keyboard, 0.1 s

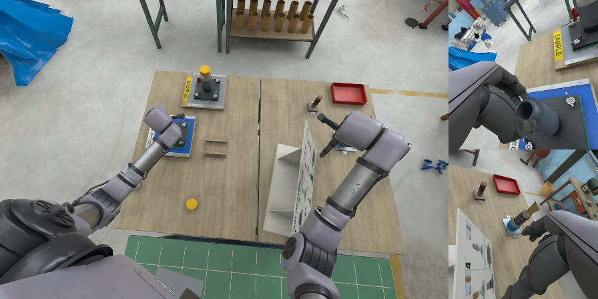R 367 607 251, -4 99 -13, 80 11 59, 96, tips 15 -12 123, 26 105 124, 5 106 125, -16 106 122, -40 102 103. L -256 773 432, -1 100 -1, 41 0 -91, 31, tips 16 -24 124, 23 -70 125, 5 -70 125, -12 -42 56, -28 -39 51. Base. Camera 923, 0 93 36, 100 0 0

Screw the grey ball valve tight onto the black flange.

L> e11 x15
